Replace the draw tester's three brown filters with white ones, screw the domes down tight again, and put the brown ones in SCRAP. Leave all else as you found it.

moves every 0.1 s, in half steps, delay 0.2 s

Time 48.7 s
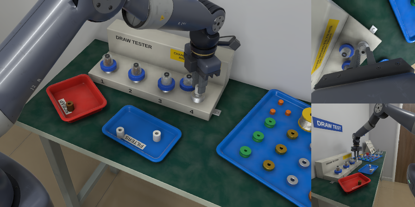C545 R530663425500600500544500410020e473561379

R499516497
R499516497
R497518497
hold
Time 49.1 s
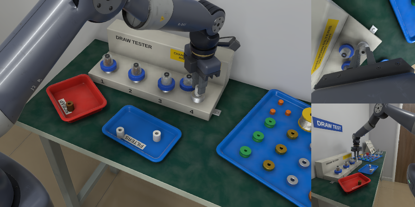C545 R530664425500600500544500410020e473562380

hold
R497520497
R497522497
R497524497
R497526497
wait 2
R497516497
R497506497
R497500497
R497494497
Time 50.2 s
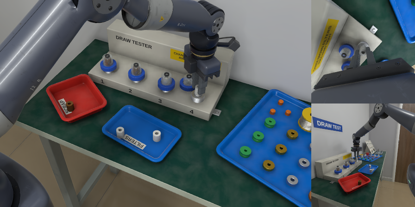C545 R530664426501600500544500410020e473562380

hold
hold
hold
R499496497500500500524
